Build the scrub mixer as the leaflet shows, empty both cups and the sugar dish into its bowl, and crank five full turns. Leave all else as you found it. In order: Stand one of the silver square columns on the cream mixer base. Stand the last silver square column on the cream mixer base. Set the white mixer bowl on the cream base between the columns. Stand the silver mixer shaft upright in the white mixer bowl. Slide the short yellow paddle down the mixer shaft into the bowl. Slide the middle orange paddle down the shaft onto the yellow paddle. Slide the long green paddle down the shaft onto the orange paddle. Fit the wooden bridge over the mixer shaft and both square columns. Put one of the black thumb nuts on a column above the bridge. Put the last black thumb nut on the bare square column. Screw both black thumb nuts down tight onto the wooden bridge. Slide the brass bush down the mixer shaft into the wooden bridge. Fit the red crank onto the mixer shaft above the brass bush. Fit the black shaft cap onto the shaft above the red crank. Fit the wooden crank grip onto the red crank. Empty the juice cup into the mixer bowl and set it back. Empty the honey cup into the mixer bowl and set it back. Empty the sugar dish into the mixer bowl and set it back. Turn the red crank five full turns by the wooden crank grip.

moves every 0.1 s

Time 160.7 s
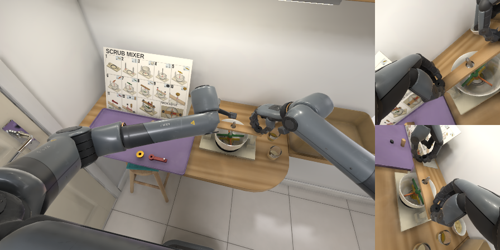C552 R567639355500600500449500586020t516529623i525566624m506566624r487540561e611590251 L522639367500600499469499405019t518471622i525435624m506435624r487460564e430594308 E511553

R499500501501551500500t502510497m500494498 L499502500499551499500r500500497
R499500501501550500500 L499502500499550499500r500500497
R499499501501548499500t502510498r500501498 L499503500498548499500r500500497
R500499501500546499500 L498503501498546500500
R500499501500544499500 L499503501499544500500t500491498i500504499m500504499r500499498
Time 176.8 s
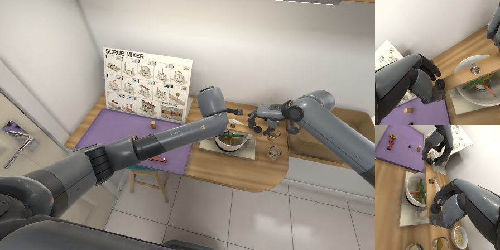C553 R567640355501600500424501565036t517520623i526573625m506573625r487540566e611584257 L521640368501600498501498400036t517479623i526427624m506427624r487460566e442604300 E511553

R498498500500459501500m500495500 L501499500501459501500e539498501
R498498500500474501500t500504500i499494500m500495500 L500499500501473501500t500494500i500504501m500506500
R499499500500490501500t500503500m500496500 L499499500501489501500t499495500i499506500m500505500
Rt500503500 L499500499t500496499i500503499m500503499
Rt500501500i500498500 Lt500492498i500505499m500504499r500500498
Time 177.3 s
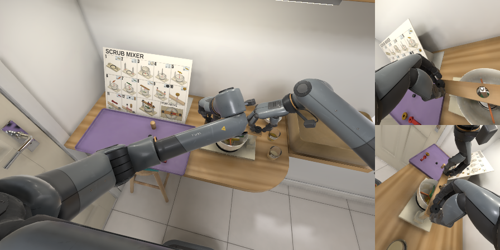C553 R567640355500600501404499529023t517526623i525566625m506566625r487540567e608582264 L521640367501600499540499408023t517473624i525433625m506434625r487460566e453604300 E511553

R500500500499513500500t501505499i500496499m500498499r500500499 L500500499500513500500t501492498m500504498r500500497
R500500500499529500500t501509498i500494498m500496498r500500497 L500500500500529500500t500497499i500501500m500503499e470499504
R500501499500541499500t501507498e510511470 L499501500499540500500t500497499i500502499m500503499r500500497
R498500499501547500500t501508498i500494499m500496499r500500497e501524467 L499501499499547499500t499496499r500500497
R498499500501550500500t501509498m500495499r500500497 L499502499499551499500t500494499i500503499m500503499
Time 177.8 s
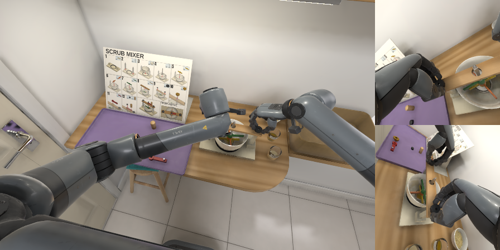C552 R567640355500600500434500575021t516527623i525564624m506564624r487540563e611587254 L522640368500600499486499401020t517471623i525435624m506435624r487460562e438602302 E511553

R499500501501551500500t502510498i499494499r500500497e485531479 L499502499499552499500t500492499m500504499r500500497
R499500501501552500500r500500497 L499502500499553499500t500490497i500504499m500505498
R499499501501554500500t502508499i500495499m500497499r500500497 L499503500499554499500r500499497
R500499501501553499500t501506499i500496499m500498499 L498503501498552499500t500492498m500504499
R500499501500551499500t501504499i500497499r500501498 L498503501498550499500t500493499
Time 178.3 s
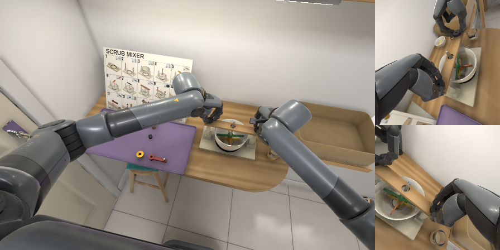C552 R567640355499600500517500599020t516527623i525564625m506564624r487540559e598604249 L522639367499600499414499449019t517471623i525435624m506435624r487459558e425588310 E511553

R500500501500548499500t501502499i500498499m500499499r500502500 L499502501499547499500t500491498m500505498r500499499
R499499501500543499500m500499500r500501502 L500502501499543499500
R499499501500533499500t501501500i500499500r500500501e474505520 L500502500499533499500t500495499i500502500m500503500
R500499500500517499500t500501500i500500501m500499500r500499499 L500502499499518500500t500499500i500501500m500500501r500501500
R500499500499498499500t500500501i500501500m500501500 L500502499499499500500t500501500i500499500m500499500
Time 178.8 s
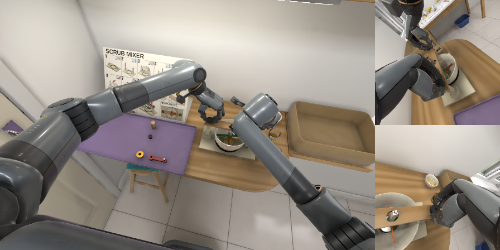C553 R567640355499600501579500561022t516526623i525565625m506565625r487542559e583610258 L522639368501600500402501519020t518471623i525434624m506435624r487458557e433581317 E511553

R500500499499478499500t500499500i500502500m500502500 L500502499499478500500t500502500i500498500m500498500
R500501499500463500500t500498500i500502500m500503500 L500503499500463501500t500502500i500497500m500497500e478517485
R500501499500456500500t500497500i500503500m500503500 L501501499500455501500t500502500i500497500m500497500e482526479
R501500499500452500500t500494500i501508500m500507500r500499503 L502499499501451500500t500506500i501494500m500494500r500500503
R501500499499448501500t501496500r500499506 L502499500502448500500i500496500r500501505
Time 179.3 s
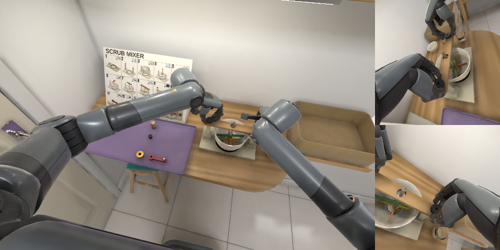C553 R567640355501600500536499593028t516523624i525568625m506568625r487541558e598604250 L521640368500600498406499465027t517474623i526431624m506431625r487459557e425590309 E511553

R501500500499446501500i500504500 L502499500501447500500i500497500r500501506
R501500501500447501500r500500505 L502499500501446500500r500500506
R501500500500448501500 L502499501502447500500t499501500
R502499500500448501500r500500502 L501499501502448501500r500500503
R501498501500449501500t500503500i500495499m500497500r500500501 L500499500501449501500t500497500i500502500m500503500
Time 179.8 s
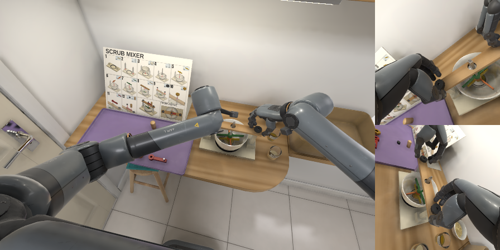C553 R567640355501600500434501575037t517520624i526573625m506574625r487540566e611588254 L522640368501600498486499401036t517479623i526427624m506426625r487460566e438603301 E511553

R500498501500454501500t500505500i499493499m500494500 L500499500501454501500t500495500i500504500m500505500
R498498501500461502500t500505500 L500499500501461501500m500505500
R498499500500477501500t500504500i500496500m500494500 L500499500501476501500t500496500i500504500m500505500
Rt500504500 Lt500496500i500504500m500504500
R499499499499499500500t500501500i500499500m500498499
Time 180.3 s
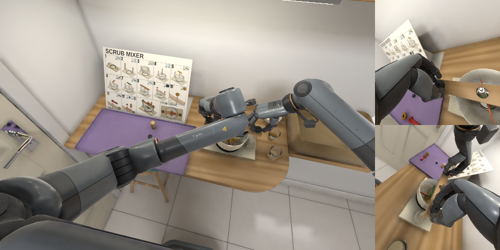C553 R567640355500600501404500530024t517526624i525566625m506566625r487540566e608583264 L522640367501600499540499409024t517473623i525433624m506433625r487460567e454604298 E511553

R500499500500502500500t500506498i500497499m500497498r500501499 L499500499500503500500i500501500m500502499
R500500500500516500500t501511497i500495499m500495498r500500497 L499501500499516500500t500494498i500502499m500504498r500500498e482499503
R500500500500532500500t501512497i500495499 L499501500499531500500t500495499i500501500m500503499r500500497
R500500499500541500500i500494499m500495499r500500497 L499501499499541500500
R499500499500546500500m500494498r500500497 L499501498499546500500r500500497e458492505
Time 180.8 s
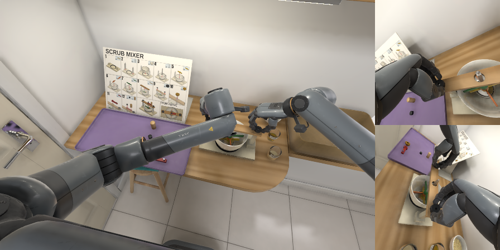C553 R567640355500600500424500565020t517528623i525565624m506565624r487540563e611585256 L522640368500600499501499400020t517471623i525434624m506435624r487460564e443604300 E511553

R498500500501548500500r500500497e497520476 L499502499499549499500t500496499i500502500m500504499r500500497
R498500501501549500500t502509498m500495498r500500497 L500503500499550499500t500496499
R499500501501551500500t502508499i500496499m500496499r500500497 L499503500499551499500r500499498
R500500501501553500500t502507499 L499503500499553499500t499495499
R500500501500553499500t501507499i500497499m500497499r500501498 L499503500498553499500
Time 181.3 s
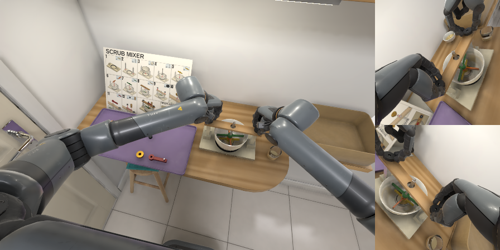C552 R567640356499600501507499600020t517528623i525565625m506564624r487540558e604599249 L522639368500600500420499440020t518471623i525435624m506435624r487459560e426593307 E511553

R500500501500551499500t501505498m500498499 L498503501498551499500r500499499
R499500501500547499500t501503499i500499499m500499499r500502500 L498503501498547499500t500494499r500499498
R500500501500543499500t501502500i500499500m500499500r500501502 L499503501499543499500
R500499500500533499500t501504500i500498500m500498500e474506520 L500502500499533499500t499495499
R499499500499517499500t501508498i500496499m500496499 L500502499499517499500m500503500
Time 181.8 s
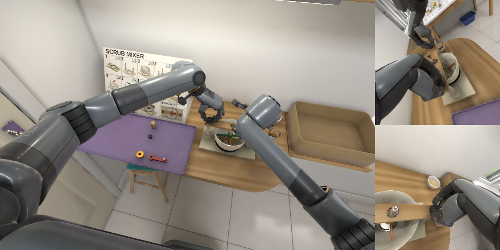C553 R567640355499600501577500563021t517527624i525565625m506565625r487542559e586608258 L522639368501600499401501516019t518471623i525435624m506435624r487458558e433582316 E511553

Rt501507498r500500499 Lt499496499m500502500
Rt501506499 Lt499497499r500500501
Rt501504500
L500500500500500500500i500501500r500501502
Rt501505499i500497500r500500501 Lt499497500
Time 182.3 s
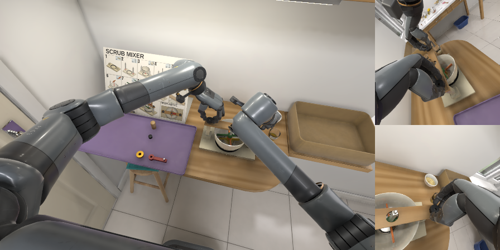C553 R567639355500600500580500560020t517528624i525564624m506564625r487542558e585608259 L522639367501600499402501521020t517471623i525435625m506435625r487458560e433582316 E511553

hold
hold
L500500500
hold
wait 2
R500501500t501503499i500498499m500498499 L500502500500501500500t500498499m500501499
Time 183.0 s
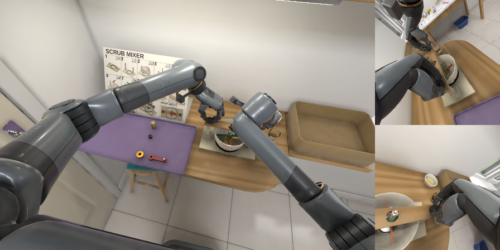C553 R567639355500600500580500560019t517528624i525564625m506564624r487542559e585608259 L522639367501600499402501521020t517471624i525435625m506435625r487459560e433582316 E511553

R500501500500498500500t500501500i500499500m500499500 L500504500500499501500t500499500i500500499m500501500
R501501500500485500500t500499500i500501500m500501500 L500504500500484501500t500501500i500499500m500499500
R501502500500469500500t500499500i500502500m500502500 L500504500500468501500t500501500i500498500
R500502499500457501500t500498500i500502500m500503500 L500503499500457501500t500502500i500498501m500498500e479523480
R500501499500451501500t500498500i500502500m500503500 L502500499501451500500t500502500i500497500m500497500
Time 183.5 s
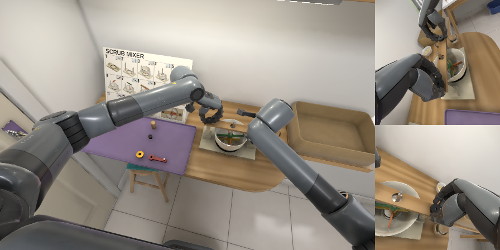C553 R567640355500600500549500587024t517526624i525567625m506566624r487542559e594606252 L521640368499600498402499481024t517474624i525433625m506433625r487459560e427586312 E511553

R501499499500448500500t500495500i501506500m500506500r500500501 L503499499501448500500t500505500i501495500m500494500r500500501
R501499500500446500500t500494500i501507500m500506500r500499504 L503498499501446500500t500506500i501494500m500494500r500501503
R501500501500447501500m500505500r500499505 L502499500502446500500r500501505
R501500501500448501500i500502500r500499505 L501499501502447500500
R502499500500449501500r500499504 L501498501502449500500r500500503
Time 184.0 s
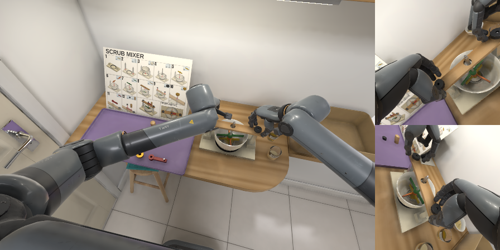C553 R567640355501600500447500585037t517520624i526574625m506573625r487541565e611590251 L522640367501600498470498404037t517480624i526426625m506426625r487460565e433601302 E511553

R501498501499451501500t500503500i500499500m500499500 L501498501502450501500t500498500i500501500m500501500r500500502
R500498501499454501500t500507500i499495500m500495500 L500498500501453501500t500493500i499506500m500506500
R499498501500458501500t500506500 L500499500501458501500t500494500e540499500
R499498501500470501500t500505500i499494500m500495500 L500499500501471501500t500495500i499506500m500506500
R498498500500486501500t500501500i500499500m500499500 L500499500501487501500i500502499m500501499
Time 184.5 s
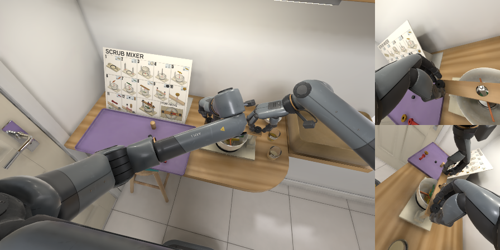C553 R567640355500600501405500530025t517526624i525568625m506568625r487540566e609582264 L521640367501600499539499408024t517474624i525433625m506433625r487460567e452604299 E511553

Rt500504499i500497499m500498499 Lt500494499i500503499m500503499r500500499
Rt501510498i500495499m500496499r500500497 Lt500499500i500501500m500501500r500499500
R500499500500511500500t501513496i499493498m500494498 L500500499500510500500t500495499i500503500m500504500r500500499
R501500501500526500500r500500497 L500500500499525500500t501491497i500505499m500506498r500500497e473499504
R500501500500539500500t501511497i499493498m500494498r500500497e511507473 L499501500499539500500t501490497i500505499
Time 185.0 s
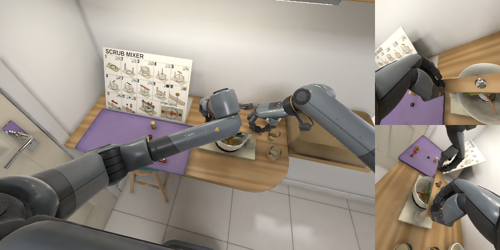C553 R567640355500600501415500553020t516530623i525566624m506566624r487540563e610582261 L522640367500600499516499401019t517471623i525435624m506435624r487460565e448604300 E511553

R498500499500546500500r500500497e504519469 L499501499499547499500t501492498i500505499r500500497
R498500499500550500500r500500497e495527471 L499502499499550499500t500496499i500503499m500503499r500500497
R498500500501551500500t502511497i500494499r500500497 L499503500499551499500
R499500501501552500500 L499503500499553499500r500500497
R499500501501553499500 L499503500499554499500t500494499i500502500r500499498
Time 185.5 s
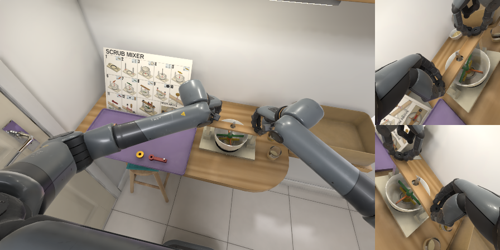C552 R567640355499600500492500600020t516529623i525566624m506566624r487540559e607595249 L522640368500600499429499430020t517472623i525436624m506435624r487460560e428596305 E511553

R499499501501554499500t502510498i500495499m500496499r500501498 L498503500499553499500
R499499501500552499500 L497503501498551500500t500492499i500503500r500499499
R500499501500548499500t502508498r500501499 L498503501498548500500t500492498i500504499m500504499r500499499
R500500501500544499500t502507498i500496499m500496499r500502499 L499503501498544499500r500499498
R500500501500536499500t502506499m500497499 L500502500499536499500t499494498i500503499m500503499
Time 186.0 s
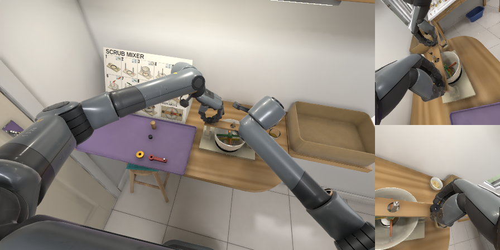C553 R567640355499600501573500568020t517529623i525566625m506566624r487542557e588609255 L522640368500600499400500510019t517471623i525436624m506435624r487458558e430582315 E511553

R500499500500519499500t501506499i500497499m500498499 L500502499499520499500t499495499m500503500
R499499500499506499500
Rt501505498 Lt500493498
R500500500500500500500t502505499r500500501 L500502500t500493499m500503499
R500500500 Lt500494499
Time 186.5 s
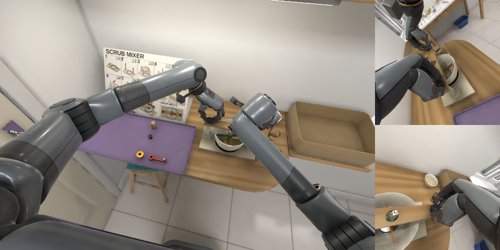C553 R567640356500600501580500560021t517529623i525566624m506566624r486543557e583609259 L522640368501600499402501520020t517471623i525436624m506435624r487458557e434581317 E511553

Rt502508498i500496499m500497499
Rt501506498i500497499m500498499 Lt500496499i500502500m500502499
R501499500t500501500i500499500m500499500 L500503500t500499500i500501500m500501500
R501498500500494500500t500499500i500501500m500501500e509497498 L500504501500494501500t500501500i500499500m500499500
R501499501499476500500t500498500i500502500m500502500 L499504501500476501500t500501500i500498500m500498500
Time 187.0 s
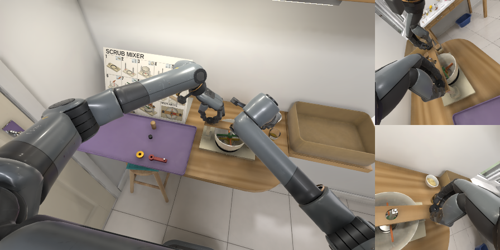C553 R567639356500600501575500567022t517528623i525567625m506567624r486543557e585609258 L522640368500600499401500512022t517473624i525435624m506434624r487458557e433581316 E511553

R500501500499459500500t500497500i500502500m500503500 L499504500500459501500t500502500i500497500m500497500
R500501499500452500500t500497500i500503500m500503500 L501501499500452500500t500502500i500498500m500497500e477517483
R500500498500451501500t500494500i500505500m500505500r500499502 L502499498501451500500t500506500i501494500m500493500r500501502
R501500499500451501500r500499505 L502499499501451500500i501494500r500501505
R501500500500451501500t500496500i500503500r500498506 L502499500502452500500m500496500r500502506
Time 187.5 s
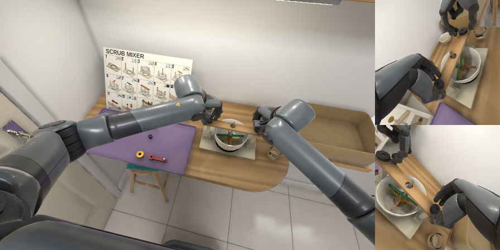C552 R567640355501600500495500600034t517522623i526572625m506573624r487542561e603600249 L521640368500600498427498431035t517479624i526427625m506426624r487459561e425591309 E511553

R501500501500451501500r500498506 L502499501502451500500m500499500r500501506
R501500500500451501500i500501500r500499504 L502499501501451500500t500501500
R501500500500452501500t500499500r500500503 L501499501501451500500r500500503
R501499500500452501500 L500499500501451501500
R500499501499451501500 L500499500501451501500e546507497
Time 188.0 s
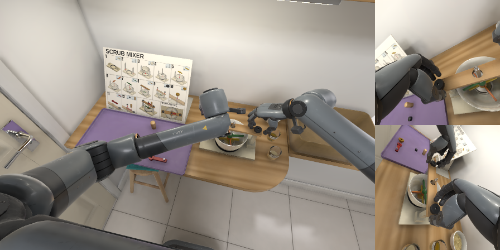C553 R568640355501600501418500557036t517520623i526573625m506573624r487540566e612585256 L521641368502600498510498400037t517480623i526426625m506426624r487460566e440602302 E511553

R499499501499457501500t500504500i500496500m500497500 L500499501501457501500t500496500i500504500m500504500
R498500501500475501500t500509500i499491500m500491500 L500500500501475501500t500490500i499509500m500509500
R499502500t500502500i500499500m500499500 L500501499t500498500i500501500m500501500
Ri500499500m500500501 L499501499500499501500t500494499i500502499m500503499r500500499
Rt500502500i500496500m500497500 Lt501489497i500505499m500505498r500500497
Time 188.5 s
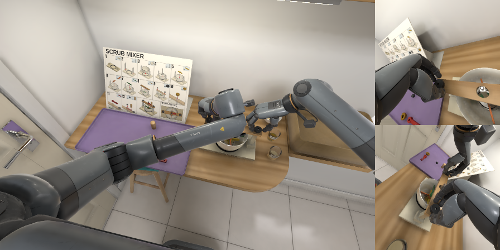C553 R567640355500600501404500529029t517524623i526570625m506569624r487541566e608583265 L521641368501600499540499408027t517474623i526431624m506431624r487460566e452603301 E511553

Ri500495500 Lt501484496i499509499m500508498
Ri500495500m500495500 Lr500500497
Rt500499500i500499500m500499500 Lm500506499r500500497
Rt501505499i500497499m500498499r500500499 Lt501487497i499507498m500507498r500500497
Rt501512497i500495498m500495498r500500497 Lr500500497
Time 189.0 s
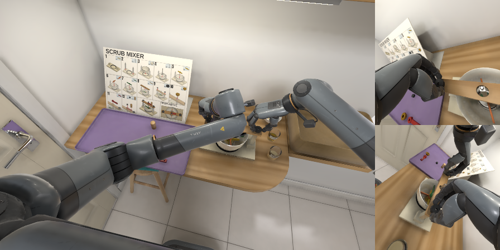C553 R567640356500600501404500530021t517527623i525564625m506565624r487541566e608583265 L522641368501600499540499408020t517470623i525434624m506434624r487460561e452603301 E511553

Rt501516496i499493498m500493497 Lr500500497
Rt501514496r500500497
Rt501514496i499492498m500493497r500500497 Lt502486496r500499498
hold
Rr500500497
